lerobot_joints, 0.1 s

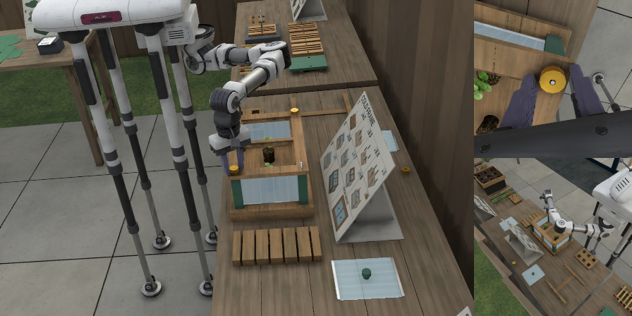R joints 32 101 87 87 79 93 -58, 370 -551 191, 0 -1 -100, -88 -48 1, 37. Torso joints 615. Base. Camera 519 -1766 1058, -9 82 -56, 99 3 -11
{"j1.pos": 32.5, "j2.pos": 100.8, "j3.pos": 86.9, "j4.pos": 86.7, "j5.pos": 79.5, "j6.pos": 92.9, "j7.pos": -58.5, "grip.pos": 34, "t1.pos": 615.0, "forward.pos": 0.0, "left.pos": 0.0, "turn_left.pos": 0.0}

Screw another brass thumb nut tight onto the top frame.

{"j1.pos": 32.4, "j2.pos": 102.6, "j3.pos": 88.8, "j4.pos": 86.9, "j5.pos": 78.0, "j6.pos": 91.3, "j7.pos": -88.4, "grip.pos": 34, "t1.pos": 615.0, "forward.pos": -0.1, "left.pos": 0.1, "turn_left.pos": 0.0}
